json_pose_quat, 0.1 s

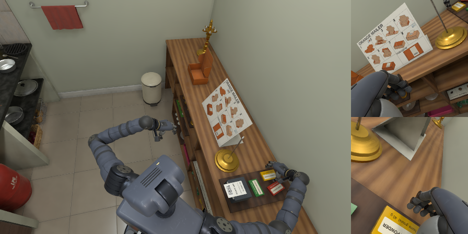R 604 -483 58, 0 0 -100, 78 62 0, 71, tips 15 4 125, 21 89 126, 4 90 125, -12 90 122, -27 92 108. L 458 189 202, 8 -6 -99, -78 62 -10, 69, tips 15 -5 124, 21 -89 126, 4 -90 125, -13 -90 122, -27 -91 108. Base. Camera -83 -55 1186, 56 22 -80, 44 -89 7
{"right": {"position": [0.604, -0.483, 0.058], "rotation": [0.001, -0.433, -0.901, -0.001], "gripper": 0.071, "thumb": [0.015, 0.004, 0.125], "index": [0.021, 0.089, 0.126], "middle": [0.004, 0.090, 0.125], "ring": [-0.012, 0.090, 0.122], "little": [-0.027, 0.092, 0.108]}, "left": {"position": [0.458, 0.189, 0.202], "rotation": [0.023, -0.436, 0.899, -0.046], "gripper": 0.069, "thumb": [0.015, -0.005, 0.124], "index": [0.021, -0.089, 0.126], "middle": [0.004, -0.090, 0.125], "ring": [-0.013, -0.090, 0.122], "little": [-0.027, -0.091, 0.108]}, "base": [0.000, 0.000, 0.000]}

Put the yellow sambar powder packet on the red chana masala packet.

{"right": {"position": [0.604, -0.483, 0.033], "rotation": [0.000, -0.434, -0.901, -0.001], "index": [0.021, 0.090, 0.126], "middle": [0.004, 0.089, 0.125]}, "left": {"position": [0.457, 0.190, 0.202], "rotation": [0.022, -0.436, 0.899, -0.045], "gripper": 0.070, "thumb": [0.015, -0.004, 0.124], "middle": [0.004, -0.089, 0.125], "ring": [-0.013, -0.089, 0.122], "little": [-0.027, -0.091, 0.109]}}
